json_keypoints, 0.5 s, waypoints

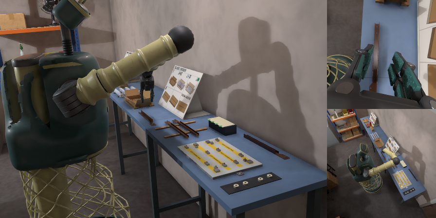R 429 328 136, -3 46 -89, 100 -1 -3, 44. Base. Camera 272 -1576 619, 13 95 -28, 99 -15 -7
{"arm": {"points": [431.6, 273.3, 242.8, 396.4, 328.2, 137.0, 460.7, 327.8, 135.0]}, "base": [0.0, 0.0, 0.000]}

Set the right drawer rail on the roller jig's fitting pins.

{"arm": {"points": [424.6, 300.0, 175.5, 383.6, 338.2, 64.6, 446.4, 352.2, 64.8]}}
